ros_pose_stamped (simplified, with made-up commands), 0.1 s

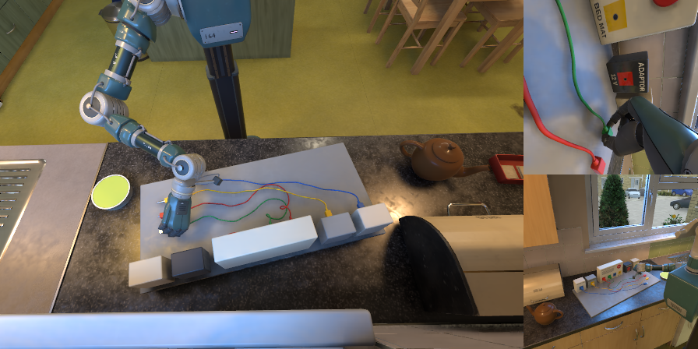R 615 -271 34, 1 -65 -76, 100 1 1, 3, tips 15 35 124, 16 62 125, 6 44 72, -10 40 63, -21 39 58. Base. Camera 875 -23 769, -45 8 -89, 23 97 -3
pose: {position: {x: 0.6145, y: -0.2705, z: 0.0341}, orientation: {x: 0.660, y: 0.667, z: -0.241, w: 0.247}}
gripper: {position: 0.0029}
thumb: {thumb_x: 0.0152, thumb_y: 0.0349, thumb_z: 0.1242}
index: {index_x: 0.0157, index_y: 0.0618, index_z: 0.1250}
middle: {middle_x: 0.0062, middle_y: 0.0438, middle_z: 0.0718}
ring: {ring_x: -0.0099, ring_y: 0.0401, ring_z: 0.0635}
little: {little_x: -0.0210, little_y: 0.0393, little_z: 0.0575}
base: {forward: 0.0000, left: 0.0000, turn_left: 0.000}

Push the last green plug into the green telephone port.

pose: {position: {x: 0.6134, y: -0.2705, z: 0.0403}, orientation: {x: 0.605, y: 0.717, z: -0.221, w: 0.265}}
gripper: {position: 0.0000}
thumb: {thumb_x: 0.0160, thumb_y: 0.0487, thumb_z: 0.1189}
index: {index_x: 0.0174, index_y: 0.0488, index_z: 0.1206}
middle: {middle_x: 0.0062, middle_y: 0.0438, middle_z: 0.0688}
ring: {ring_x: -0.0099, ring_y: 0.0401, ring_z: 0.0605}
little: {little_x: -0.0200, little_y: 0.0393, little_z: 0.0545}
base: {forward: 0.0001, left: 0.0002, turn_left: 0.000}
